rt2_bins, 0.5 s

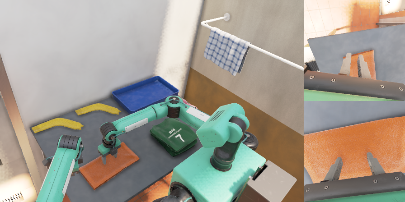R 557 162 44, 1 -1 -100, 2 -100 1, 60. L 510 390 178, 17 0 -99, 92 -35 16, 16. Base. Camera -154 619 1100, 55 -57 -61, -66 -74 9

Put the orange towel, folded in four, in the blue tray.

0 126 129 117 128 128 128 116 128 128 128 128 128 128 217 128 128 128
